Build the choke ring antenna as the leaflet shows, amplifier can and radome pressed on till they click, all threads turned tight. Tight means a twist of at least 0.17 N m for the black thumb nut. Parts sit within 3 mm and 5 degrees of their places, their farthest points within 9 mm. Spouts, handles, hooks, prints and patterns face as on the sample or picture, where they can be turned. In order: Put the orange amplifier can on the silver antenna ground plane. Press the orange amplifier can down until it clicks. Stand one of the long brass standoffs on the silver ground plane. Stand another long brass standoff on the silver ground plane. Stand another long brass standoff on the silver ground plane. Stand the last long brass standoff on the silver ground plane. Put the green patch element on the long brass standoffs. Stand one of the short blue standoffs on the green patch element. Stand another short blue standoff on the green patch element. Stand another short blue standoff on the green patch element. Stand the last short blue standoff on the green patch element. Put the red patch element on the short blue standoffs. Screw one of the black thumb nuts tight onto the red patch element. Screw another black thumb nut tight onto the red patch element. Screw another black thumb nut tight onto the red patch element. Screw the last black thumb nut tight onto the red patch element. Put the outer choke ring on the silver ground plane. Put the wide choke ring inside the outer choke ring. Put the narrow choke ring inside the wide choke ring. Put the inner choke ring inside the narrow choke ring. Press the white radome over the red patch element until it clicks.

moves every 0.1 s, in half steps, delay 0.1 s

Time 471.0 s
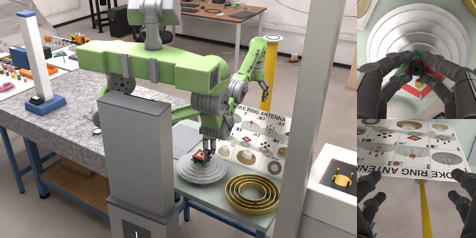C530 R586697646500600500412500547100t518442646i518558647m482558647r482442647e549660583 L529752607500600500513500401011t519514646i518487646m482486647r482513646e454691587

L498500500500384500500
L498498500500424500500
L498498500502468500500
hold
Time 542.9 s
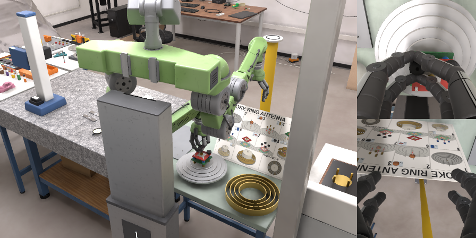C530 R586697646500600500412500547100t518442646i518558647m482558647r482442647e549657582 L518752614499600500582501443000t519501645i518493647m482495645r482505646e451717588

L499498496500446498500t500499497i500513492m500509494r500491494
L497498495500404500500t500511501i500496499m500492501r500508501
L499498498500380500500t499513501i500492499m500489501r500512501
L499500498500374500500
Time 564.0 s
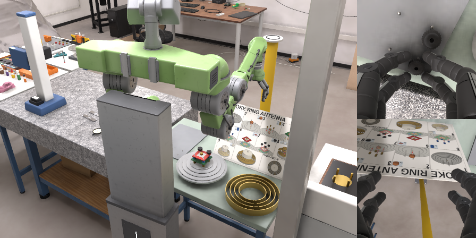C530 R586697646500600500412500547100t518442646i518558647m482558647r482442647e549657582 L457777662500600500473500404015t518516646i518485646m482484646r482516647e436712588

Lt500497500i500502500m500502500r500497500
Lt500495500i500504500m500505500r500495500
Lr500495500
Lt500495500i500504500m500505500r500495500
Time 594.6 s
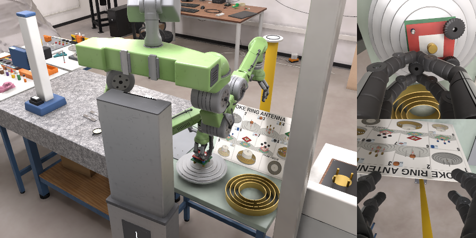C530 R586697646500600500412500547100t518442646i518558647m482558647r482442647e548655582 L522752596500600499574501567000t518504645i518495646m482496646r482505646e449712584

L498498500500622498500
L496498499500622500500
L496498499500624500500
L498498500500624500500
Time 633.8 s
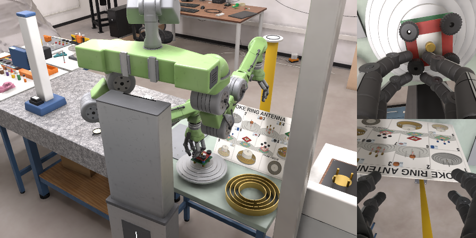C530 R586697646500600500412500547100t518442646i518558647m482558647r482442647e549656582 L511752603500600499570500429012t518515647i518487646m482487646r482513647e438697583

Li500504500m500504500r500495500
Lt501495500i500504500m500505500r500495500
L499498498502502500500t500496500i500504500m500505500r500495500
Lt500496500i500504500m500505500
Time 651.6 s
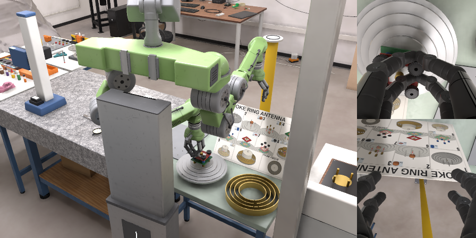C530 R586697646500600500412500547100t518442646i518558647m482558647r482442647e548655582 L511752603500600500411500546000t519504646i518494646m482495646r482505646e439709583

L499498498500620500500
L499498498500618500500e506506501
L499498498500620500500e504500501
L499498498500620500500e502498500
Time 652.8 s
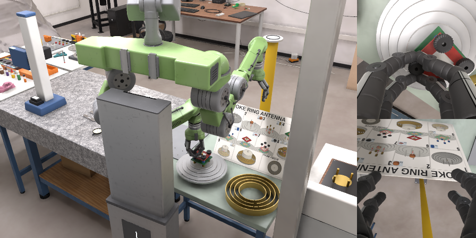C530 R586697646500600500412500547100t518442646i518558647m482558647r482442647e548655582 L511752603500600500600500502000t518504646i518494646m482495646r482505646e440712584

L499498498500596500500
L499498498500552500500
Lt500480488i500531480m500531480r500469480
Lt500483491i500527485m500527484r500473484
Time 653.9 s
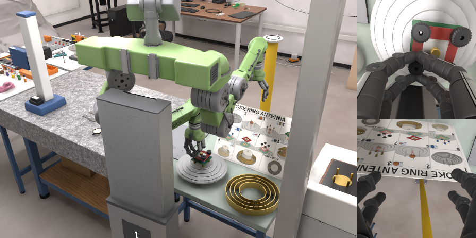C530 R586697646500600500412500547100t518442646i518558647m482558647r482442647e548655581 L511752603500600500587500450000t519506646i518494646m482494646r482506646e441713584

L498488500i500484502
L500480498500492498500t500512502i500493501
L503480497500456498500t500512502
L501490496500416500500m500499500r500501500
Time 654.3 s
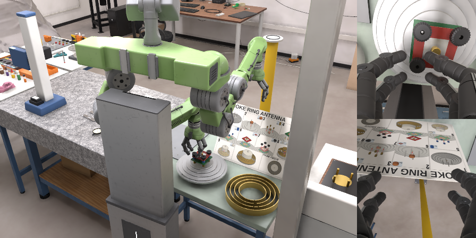C530 R585697646500600500412500547100t518442646i518558647m482558647r482442647e548655582 L511750604500600500588500452027t519520646i518477646m482477647r482522647e441712584

L499494498500392500500t500500501
L496496499500384500500t500497500
L494496499500380500500
L495496497500378500500
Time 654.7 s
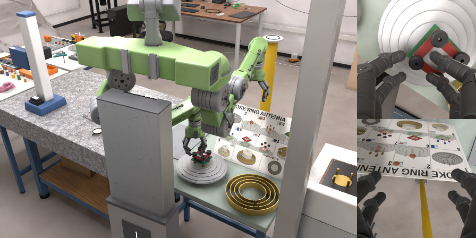C530 R586697646500600500412500547100t518442646i518558647m482558647r482442647e548655582 L512749603500600500600500508033t518526647i518476647m482476647r482523647e440707583

L495496495500380500500
L495498495500378500500
L495498497500380500500
L497500497500380500500
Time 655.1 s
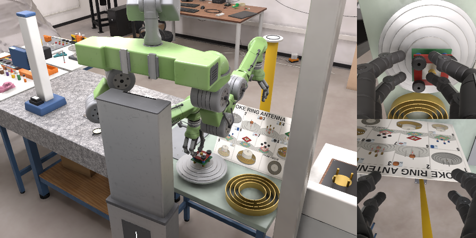C530 R586697646500600500412500547100t518442646i518558647m482558647r482442647e548655582 L511748603500600500550500586031t518524647i518476647m482476647r482523647e438702583

L495500497500378500500
L495500497500378500500
L495498497500380500500e494490499
L495498497500380500500e496502499
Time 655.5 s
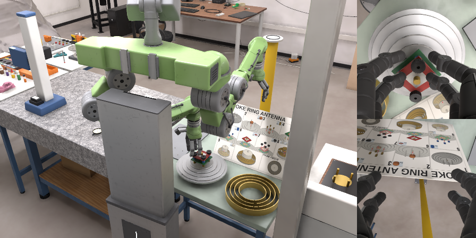C530 R586697646500600500412500547100t518442646i518558647m482558647r482442647e548655582 L510748602500600500468500595031t518524647i518476647m482476647r482523647e436697583

L495498497500380500500
L497498497500380500500e498498500
L497500495500378500500e498502500
L495500495500378500500e498504500
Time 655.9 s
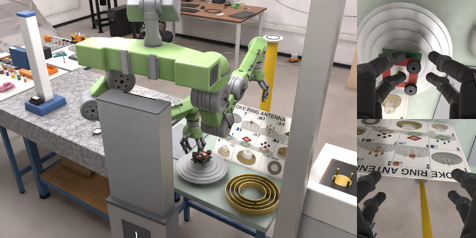C530 R586697646500600500412500547100t518442646i518558647m482558647r482442647e548655582 L509748602500600500408500539031t518524647i518476647m482476647r482523647e436697582

L495498497500378500500e498502500
L495498497500380500500e498500500
L495500497500380500500e498500500
L495500497502380500500e498502500
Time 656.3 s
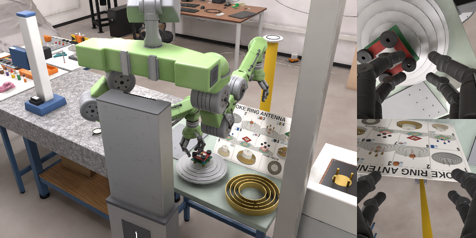C530 R586697646500600500412500547100t518442646i518558647m482558647r482442647e548655582 L509748601500600500410500456031t518524647i518476647m482476647r482523647e435697582

L495502495500378500500e498500500
L497500495500378500500e498500500
L497502497500378500500e500500500
L497504497500382500500e498502500
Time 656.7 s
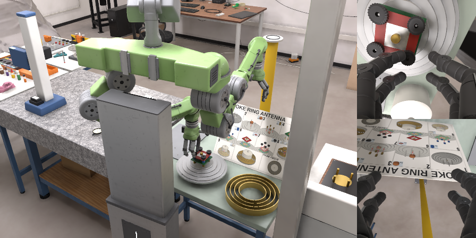C530 R586697646500600500412500547100t518442646i518558647m482558647r482442647e548655582 L508748601500600500475500403031t518524647i518476647m482476647r482523647e434697582

L497504497500388500500
L497506497500402500500e498498500
L497512497500438500500
L498518500
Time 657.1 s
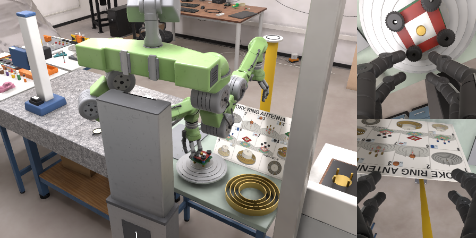C530 R586697646500600500412500547100t518442646i518558647m482558647r482442647e548656582 L508749601500600500550500413031t518524647i518477647m482476647r482523647e434696582

L498514500
hold
L500500498
hold
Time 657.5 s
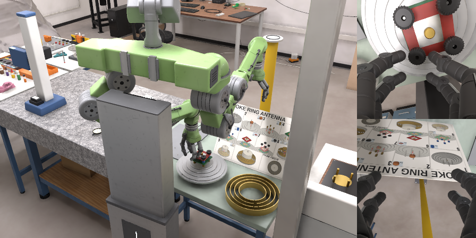C530 R586697646500600500412500547100t518442646i518558647m482558647r482442647e548656582 L508752601500600500559500419031t518524647i518477647m482476647r482523647e433698582

Lt500497500i500503500m500503500r500496500
Lt500495500i500505500m500505500r500494500
Lt500495500i500505500m500505500
Lt500495500i500505500m500505500r500494500
Lt500495500i500501500m500505500r500494500
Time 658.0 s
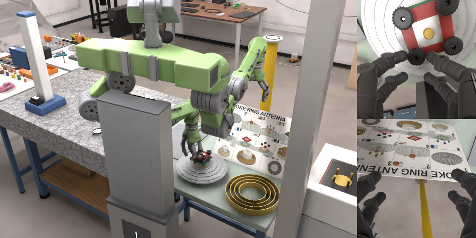C530 R586697646500600500412500547100t518442646i518558647m482558647r482442647e548656582 L508752601500600500559500419023t518520647i518480647m482480647r482519647e434698582

Lt500499500m500505500r500494500
Lm500505500r500494500
Lt500501499m500505499r500494499
Lm500505500r500494500
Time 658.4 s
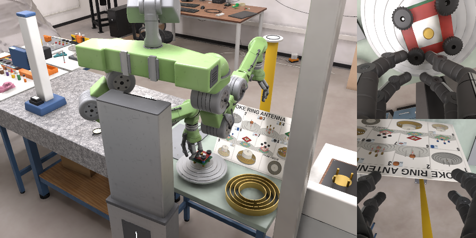C530 R586697646500600500412500547100t518442646i518558647m482558647r482442647e548656582 L508752601500600500559500419022t518518647i518480647m482485647r482513647e433698582

Lm500505500r500494500
Lm500504500r500495500
Lm500505500
Li500502499m500501499r500498499
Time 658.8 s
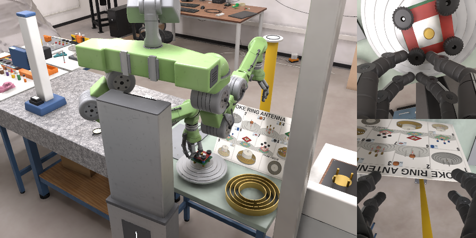C530 R586697646500600500412500547100t518442646i518558647m482558647r482442647e548656582 L508752601500600500559500419023t518520647i518480647m482490647r482506647e433698582

Lt500485494i500522490m500520489r500479488
Lt500472486i500540477m500537474r500462472
Lt500464478i500549464m500546460r500454458
L499498498500504500500i500548465m500545461
L496496501500528500500
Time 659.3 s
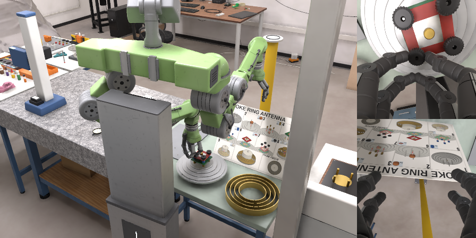C530 R586697646500600500412500547100t518442646i518558647m482558647r482442647e548656582 L508752601500600500559500419017t518517645i518483646m482494645r482503645e433698582

L495496505500556500500m500544462
L496496509500570498500
L496496509500574498500
L498496510502574499500
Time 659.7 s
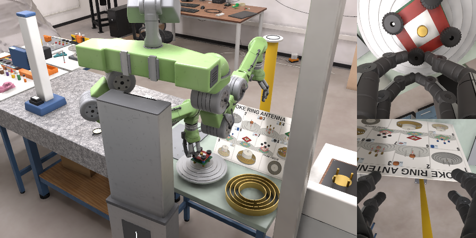C530 R586697646500600500412500547100t518442646i518558647m482558647r482442647e548656582 L507752602500600499530500405017t519516645i518483645m482494645r482503645e433699582

Re501498502 L500496510502574500500e508518502
Re501496502 L500496508500574500500e510520502
L502496509500574500500
L504496509500574500500
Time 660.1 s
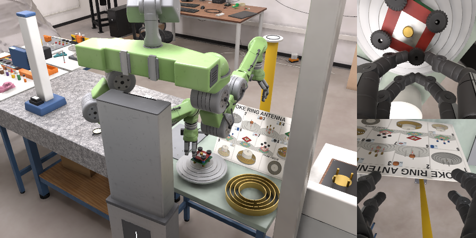C530 R586697646500600500412500547100t518442646i518558647m482558647r482442647e548655582 L507752604499600500485500401017t519516645i518483645m482494645r482503645e434702582

L504496507500574498500
L507496506500574498500
L507496506500570500500
L505496503500546500500
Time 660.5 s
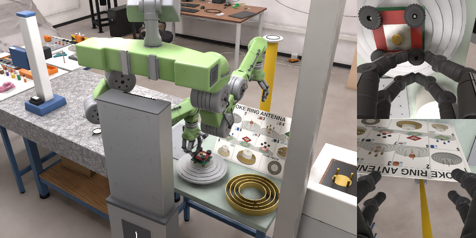C530 R585697646500600500412500547100t518442646i518558647m482558647r482442647e548655582 L508752606500600501433500426017t519516645i518483645m482494645r482503645e436705583

hold
hold
hold
L502496499498516500500
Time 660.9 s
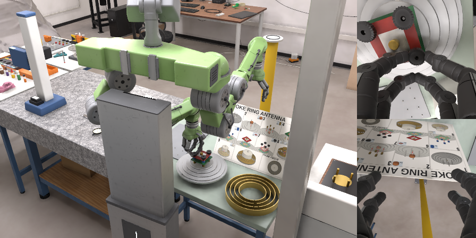C530 R586697646500600500412500547100t518442646i518558647m482558647r482442647e548655582 L509752607500600501419500441017t519516645i518483645m482494645r482503645e437706583

L504496499498534500500
L506496499500542500500
L506496499500540500500
L502496499500526500500
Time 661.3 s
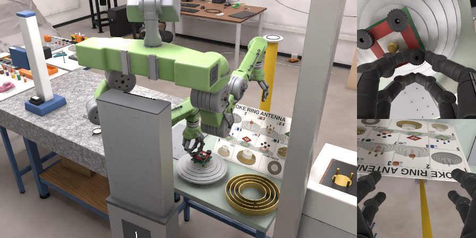C530 R586697646500600500412500547100t518442646i518558647m482558647r482442647e548655582 L509752607500600500412500453017t520516645i518483645m482494645r482503645e438706583

hold
hold
L501496496498502500500t499474486i501539477m500536474r500464472
Lt500490497i500515495m500514494r500486493
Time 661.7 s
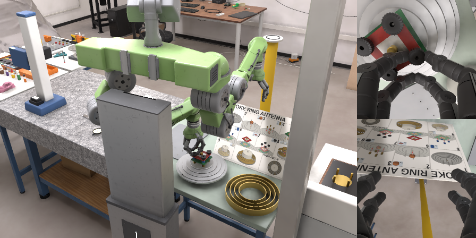C530 R586697646500600500412500547100t518442646i518558647m482558647r482442647e548655582 L510752608500600501406500466017t519516645i518483645m482494645r482503645e439707583

Lt500501500i500499500m500500501r500500501
L499496496t500501500i500499500m500499500r500501500
L499486496500496500500t500501499i500498499m500499499r500501499
L499478496500482500500t500501499i500498500m500499499r500501499e504492501
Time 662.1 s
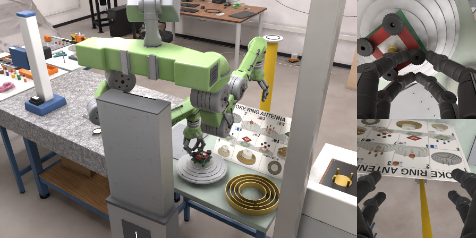C530 R585697646500600500412500547100t518442646i518558647m482558647r482442647e548655582 L510752608500600500406500466021t520519646i518482646m482492647r482505647e439706583

L496478493500444500500t500505500i500495500m500494500r500506500e498490500
L491488488500406500500t499507500m500487500r500513500
L487494485500384500500t499505501m500487500r500516500
L486500482500378500500t499501501i500499501m500490501
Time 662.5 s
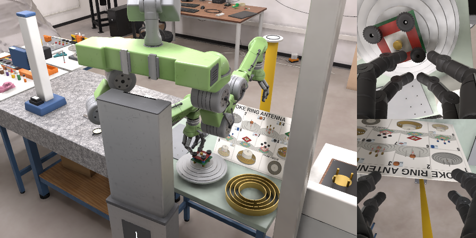C530 R586697646500600500412500547100t518442646i518558647m482558647r482442647e548655582 L510748606500600500424500435030t519523646i518477646m482486646r482510646e438704583

L486502482500380500500t500498501
L489508485500388500500r500504500e484488496
L494516490500426500500t500499500
L497522495
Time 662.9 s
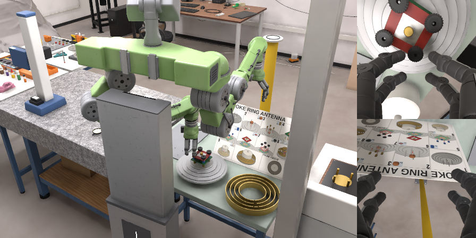C530 R586697646500600500412500547100t518442646i518558647m482558647r482442647e548655582 L507749603500600500496500400031t519524647i518476647m482477647r482522646e434699582

L499516498
hold
hold
hold
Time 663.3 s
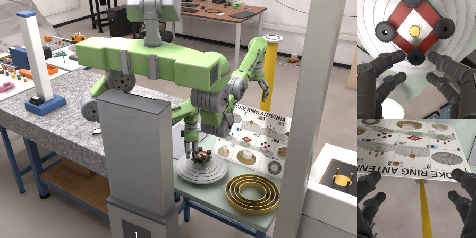C530 R586697646500600500412500547100t518442646i518558647m482558647r482442647e548655582 L507752603500600500510500400031t519523646i518476647m482477647r482524646e434700582

hold
Lt500498500i500504499m500503499r500498500
Lt500495500i500506499m500505499r500496500
Li500506500m500505500
Lt500495500i500505500m500504500r500496500
Lt500495500i500499500m500504500r500496500
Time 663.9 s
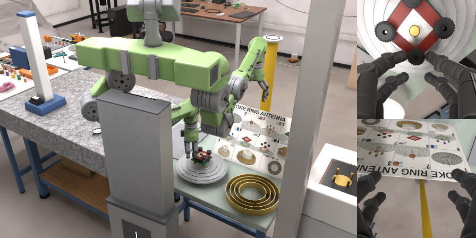C530 R586697646500600500412500547100t518442646i518558647m482558647r482442647e548655582 L507752603500600500509500400023t519519647i518480647m482481646r482520646e434700582

Lt500501500m500505500r500496500
Lr500496500
Lm500504500r500496500
Lm500504501r500496501
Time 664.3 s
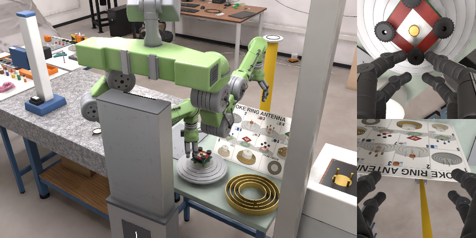C530 R586697646500600500412500547100t518442646i518558647m482558647r482442647e548655582 L507752603500600500509500400025t519519647i518479647m482486646r482516646e434700582

Lm500504500r500496500
Lm500505500r500495500
Lm500506500r500495500
Lm500505500r500495500
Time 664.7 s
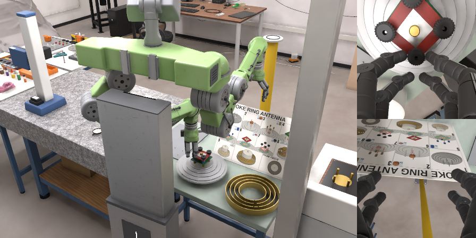C530 R586697646500600500412500547100t518442646i518558647m482558647r482442647e548655582 L507752603500600500509500400025t519520647i518479647m482490647r482511646e434700582

Lm500505500r500495500
Li500501500m500501500r500497500
Lt500485495i500522492m500520489r500480490
Lt500498500i500503500m500502499r500497499
Lt500497499i500506498m500507497r500493497
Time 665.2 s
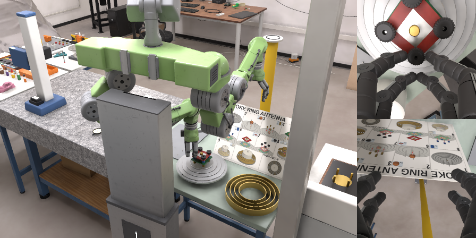C530 R586697646500600500412500547100t518442646i518558647m482558647r482442647e548655582 L507752603500600500509500400021t519518646i518481646m482495647r482507647e434700582

Lt500482492i500526488m500527484r500474485
Lt500469482i500543472m500542466r500458467
L498500500500504500500t500465478i500549465m500547457r500453458
L497498503500526500500
L496498507500550500500m500546458r500454459
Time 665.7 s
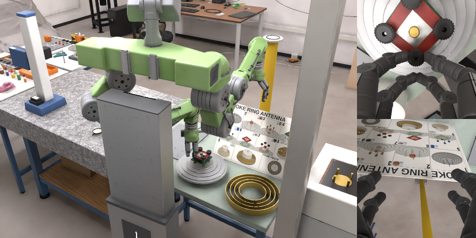C530 R586697646500600500412500547100t518442646i518558647m482558647r482442647e548655582 L507752603500600500507500400017t519516645i518483645m482496646r482505646e434700582

L496498509500564500500
L500496510500568498500
L504498509500570498500
L504498507500570500500
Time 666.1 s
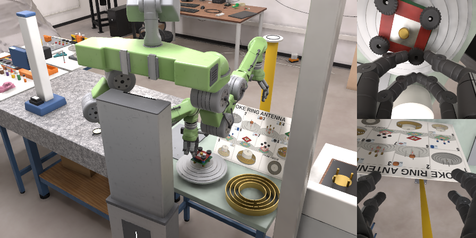C530 R585697646500600500412500547100t518442646i518558647m482558647r482442647e548655582 L507752605500600500464500407017t520515645i518483645m482496646r482505646e434702582

L506496508500570500500
L505498505500566500500
L503496503500544500500e510512502
Li501546467
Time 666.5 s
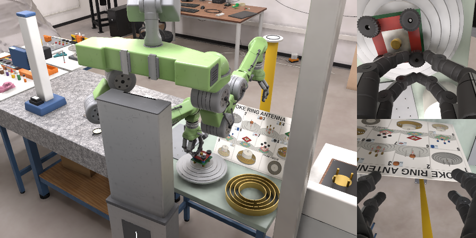C530 R586697646500600500412500547100t518442646i518558647m482558647r482442647e548655582 L509752606500600500426500432015t521515645i518484645m482496646r482505646e436704583

hold
hold
L496498501t497467480i501546467
Li501546467
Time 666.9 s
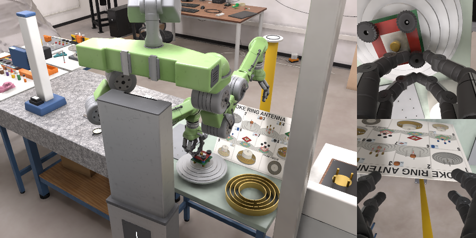C530 R586697646500600500412500547100t518442646i518558647m482558647r482442647e548655582 L509752606500600500424500435015t521515645i518484645m482496646r482505646e437705583

L494498501i502545467
Li502545467
Li502544468
L490498508t500468480i502544468
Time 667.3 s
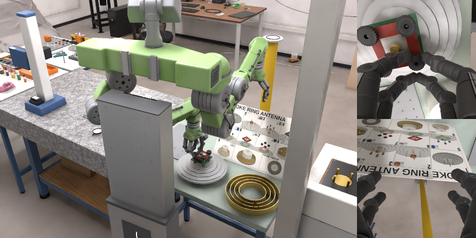C530 R586697646500600500412500547100t518442646i518558647m482558647r482442647e548655582 L510752605500600500424500435012t518514645i518486645m482496646r482505646e437705583

Lm500545458r500455459
Lt500481491i500527486m500528481r500472481
L488498509t500498499i500503499m500501499r500499499
L488498509t499501500i500499500m500497500r500503500
